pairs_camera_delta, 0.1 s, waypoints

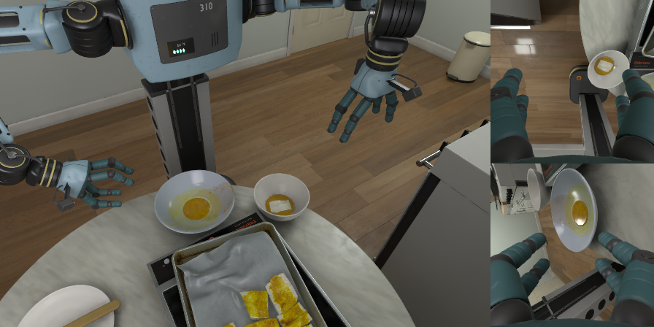R -295 57 747, 79 25 57, -55 69 47, 59, tips 18 -38 131, 19 38 131, -19 38 131, -19 -38 131. L 249 -89 671, 0 70 71, -86 36 -36, 112, tips 19 66 131, 19 -66 131, -19 -66 131, -19 66 131. Camera 719, 0 -71 -71

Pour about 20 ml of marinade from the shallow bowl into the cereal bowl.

done
